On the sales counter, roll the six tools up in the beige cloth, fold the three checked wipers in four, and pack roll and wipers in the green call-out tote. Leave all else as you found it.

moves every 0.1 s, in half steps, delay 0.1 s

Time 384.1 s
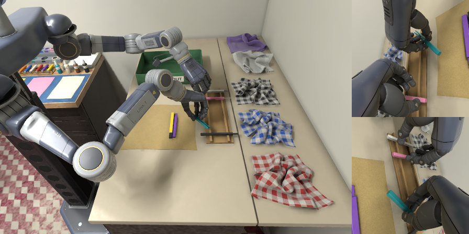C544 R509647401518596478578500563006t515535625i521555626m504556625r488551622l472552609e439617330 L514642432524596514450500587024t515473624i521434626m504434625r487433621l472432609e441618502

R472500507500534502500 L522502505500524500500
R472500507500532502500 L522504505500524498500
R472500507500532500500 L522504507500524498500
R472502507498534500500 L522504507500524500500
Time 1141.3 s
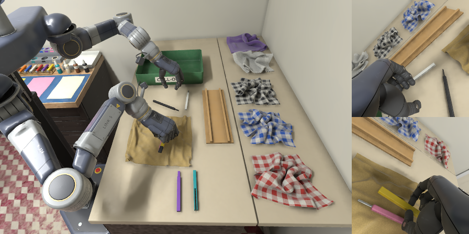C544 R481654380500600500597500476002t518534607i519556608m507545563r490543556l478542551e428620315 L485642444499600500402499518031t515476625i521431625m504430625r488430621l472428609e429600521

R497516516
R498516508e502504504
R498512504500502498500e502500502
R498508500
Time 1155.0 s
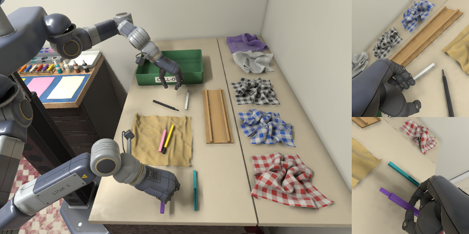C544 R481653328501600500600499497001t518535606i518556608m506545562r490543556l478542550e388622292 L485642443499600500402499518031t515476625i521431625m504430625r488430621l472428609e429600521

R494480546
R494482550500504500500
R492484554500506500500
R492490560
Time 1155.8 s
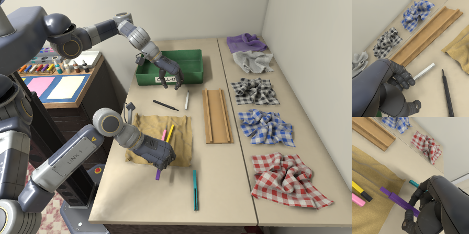C544 R478649353501600500600499490001t518534606i518556609m506545562r490543556l478542550e405619297 L485642443499600500402499518031t515476625i521431625m504430625r488430621l472428609e429600521

R485508577500504500500e561500534
R485508575500504500500e561500538
R487506574500504500500e560500542
R489508568500504500500e554502542
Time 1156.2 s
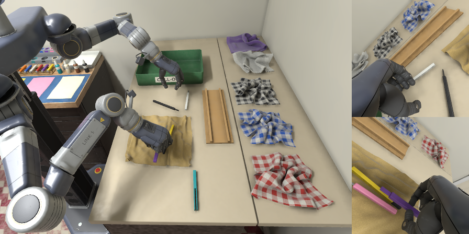C544 R475651370501600500599499487001t518534607i518556609m506545562r490543556l478542550e418619305 L485642444499600500402499518031t515476625i521431625m504430625r488430621l472428609e429600521

R490512558e544504540
R492516542
R495516528
R497516518
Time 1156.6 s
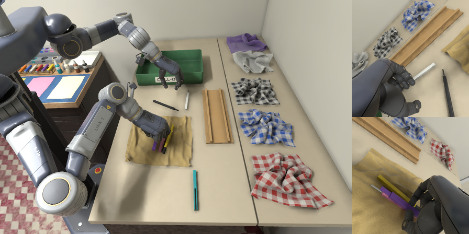C544 R474654381501600500599499486001t518534607i518556609m506545562r490543556l478542550e424620311 L485642444499600500402499518031t515476625i521431625m504430625r488430621l472428609e429600521

R498516510
R498514504502502500500
R498510502
R500506500500500500500
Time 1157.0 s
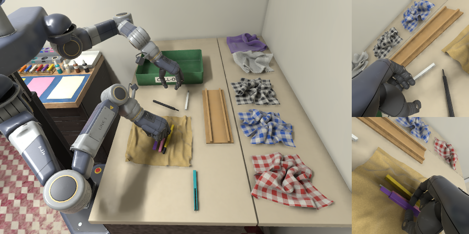C544 R473657384500600501599500485001t518534607i518556609m506545562r490543556l478542550e425622313 L485642444499600500402499518031t515476625i521431625m504430625r488430621l472428609e429600521

R498504500
hold
hold
hold
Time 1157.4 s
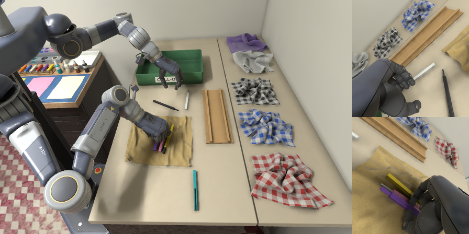C544 R473658384500600501599500485001t518534607i518556609m506545562r490543556l478542550e425623313 L485642444499600500402499518031t515476625i521431625m504430625r488430621l472428609e429600521

hold
hold
R498498498
hold
R498500498
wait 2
Rt501507496i502492495
R498498500t500503499i500497499
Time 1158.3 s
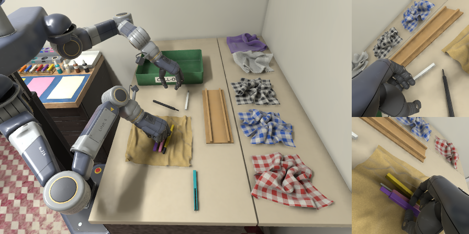C544 R473659383500600501599500485001t518534607i518556609m506545562r490543556l478542550e425623313 L485642444499600500402499518031t515476625i521431625m504430625r488430621l472428609e429600521

Rt500499500i500501500
Rt500498500i499502500
Rt500496501i499504500
Rt500495501i499504500
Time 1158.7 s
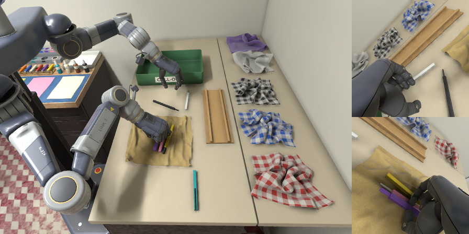C544 R473658383500600501599500485004t518533607i518558609m506545562r490543556l478542550e425623313 L485642444499600500402499518031t515476625i521431625m504430625r488430621l472428609e429600521

Rt500496500i499506499m500499505r500499502l500498504
Rt500500499m500498507r500498506l500499503
Rm500499508r500499504l501498506
Rm500500506r500499503l501499503
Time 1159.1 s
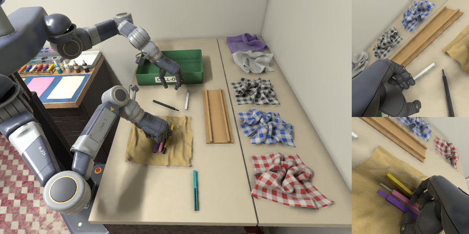C544 R473658383500600501599500485010t518529607i518564608m506544568r490541560l478540553e425623313 L485642444499600500402499518031t515476625i521431625m504430625r488430621l472428609e429600521

Rm500500505r500500502l500500502
Rm500500502l500500502
Rm500500502r500500502
Ri500499500r500500502
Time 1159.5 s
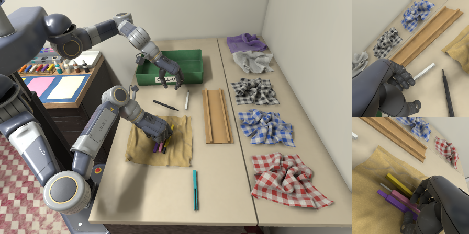C544 R473658383500600501599500485009t518530606i518564608m506543573r490541562l478540557e425623313 L485642444499600500402499518031t515476625i521431625m504430625r488430621l472428609e429600521

Rr500500502l500500502
Rr500500502
hold
Rr500499501
hold
Rt500498500i500501500
R498496500
R498490500
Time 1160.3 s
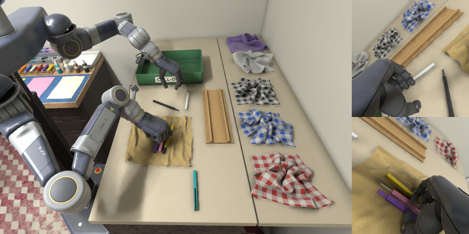C544 R473658383500600501599500485010t518529606i518564608m506544574r490540566l478540559e425623313 L485642444499600500402499518031t515476625i521431625m504430625r488430621l472428609e429600521

R498484500i500501500
R498478498
R502474492e504482498
R509474484500498500500e498480490
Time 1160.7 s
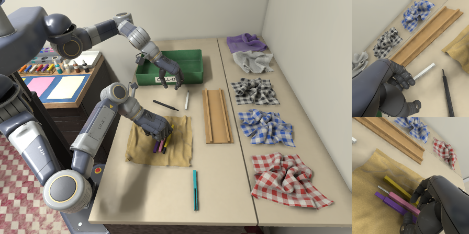C544 R474655383500600501599500485011t518528606i518565608m506544574r490540566l478540559e426622313 L485642444499600500402499518031t515476625i521431625m504430625r488430621l472428609e429600521

R517478471e487486479
R526480457500496500500
R532486443500494500500
R539488433500494500500
